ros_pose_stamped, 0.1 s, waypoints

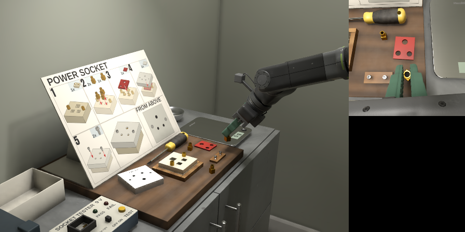R 664 90 90, 57 24 -79, 40 -92 0, 10. Camera -58 892 550, 72 -59 -36, -63 -78 1
pose: {position: {x: 0.6645, y: 0.0897, z: 0.0897}, orientation: {x: -0.925, y: -0.193, z: -0.320, w: 0.065}}
gripper: {position: 0.0102}

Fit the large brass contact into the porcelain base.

pose: {position: {x: 0.6669, y: 0.1079, z: 0.1033}, orientation: {x: -0.919, y: -0.221, z: -0.318, w: 0.075}}
gripper: {position: 0.0000}
